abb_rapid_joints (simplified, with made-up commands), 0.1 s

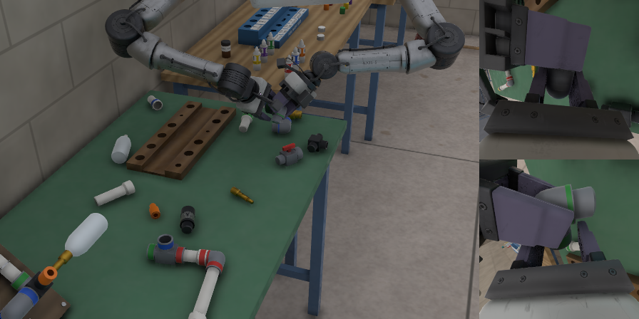R joints 53 52 -86 115 104 -61 1, 324 -139 948, -42 57 -71, 57 -45 -69, 53. L joints 55 21 -95 114 36 -41 -48, 355 -112 954, 13 -73 -67, -42 57 -71, 34. Torso joints 452. Base. Camera 1818 -355 1730, -84 7 -53, 10 99 -3
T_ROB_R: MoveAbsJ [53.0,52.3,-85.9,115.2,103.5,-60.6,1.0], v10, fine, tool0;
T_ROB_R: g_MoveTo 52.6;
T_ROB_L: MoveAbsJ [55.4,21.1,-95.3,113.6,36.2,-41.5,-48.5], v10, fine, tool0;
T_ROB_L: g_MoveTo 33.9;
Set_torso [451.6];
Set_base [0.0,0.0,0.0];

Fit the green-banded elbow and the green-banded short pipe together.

T_ROB_R: MoveAbsJ [53.4,52.8,-85.5,115.3,104.2,-61.3,0.8], v20, fine, tool0;
T_ROB_L: g_MoveTo 0.0;
Set_base [0.2,-0.1,0.0];
